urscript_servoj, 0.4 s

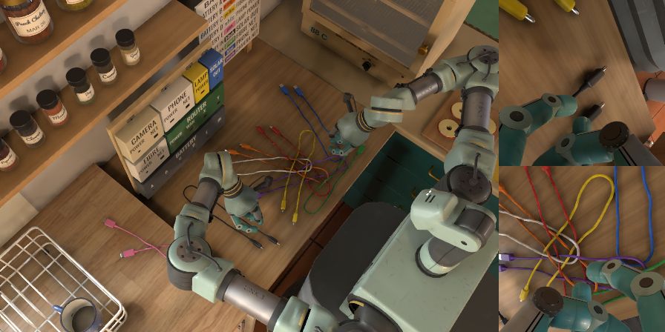R joints 93 74 -98 144 -136 81 25, 384 -266 114, 38 19 -90, -81 -40 -43, 21, tips 0 28 100, 12 7 147, -12 7 147. L joints 87 16 -106 83 -91 105 -147, 400 43 49, -57 -3 -82, -82 -6 57, 22, tips 0 -28 101, 12 -7 147, -12 -7 147. Torso joints 384. Base. Camera 148 435 1333, 27 -36 -89, -77 -64 2
servoj([1.6151, 1.2952, -1.7086, 2.5219, -2.3745, 1.4179, 0.4415]) # right
rq_move(217) # right
set_thumb([0.000, 0.028, 0.100]) # right
set_index([0.012, 0.007, 0.147]) # right
set_middle([-0.012, 0.007, 0.147]) # right
servoj([1.5271, 0.2729, -1.8421, 1.4436, -1.5913, 1.8324, -2.5680]) # left
rq_move(216) # left
set_thumb([0.000, -0.028, 0.101]) # left
set_index([0.012, -0.007, 0.147]) # left
set_middle([-0.012, -0.007, 0.147]) # left
set_torso([0.384])
set_base([0.000, 0.000, 0.0000])

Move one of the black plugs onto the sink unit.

set_thumb([0.000, 0.028, 0.102]) # right
set_index([0.012, 0.006, 0.147]) # right
set_middle([-0.012, 0.006, 0.147]) # right
servoj([1.4449, 0.2858, -1.8386, 1.4663, -1.5722, 1.7958, -2.5332]) # left
rq_move(218) # left
set_thumb([0.000, -0.028, 0.100]) # left
set_base([0.000, 0.000, -0.0001])
